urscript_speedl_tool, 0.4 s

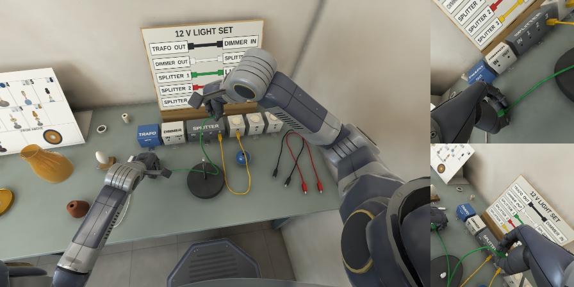R -2 424 380, 0 100 1, -48 -1 88, 6, tips 16 35 124, 23 56 125, 6 57 125, -10 42 56, -22 42 51. L -230 674 314, 0 100 1, 6 1 -100, 16, tips 15 -31 124, 24 -62 126, 6 -63 125, -10 -40 67, -21 -39 60. Base. Camera 688, 0 84 55, 100 0 0

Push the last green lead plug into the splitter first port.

speedl(in_tool([0.000, 0.000, 0.000, 0.00, 0.00, 0.00]), a=5) # right
rq_move(255) # right
set_thumb([0.000, 0.000, 0.000]) # right
set_index([0.000, 0.000, 0.000]) # right
set_middle([0.000, 0.000, 0.000]) # right
set_ring([0.000, 0.000, 0.000]) # right
set_little([0.000, 0.000, 0.000]) # right
speedl(in_tool([0.001, -0.001, 0.001, 0.00, 0.00, 0.00]), a=5) # left
rq_move(255) # left
set_thumb([-0.001, -0.014, 0.001]) # left
set_index([0.000, 0.012, 0.000]) # left
set_middle([0.000, 0.017, 0.001]) # left
set_ring([0.000, 0.000, 0.000]) # left
set_little([0.000, 0.000, 0.000]) # left
set_base([0.000, 0.000, 0.000])
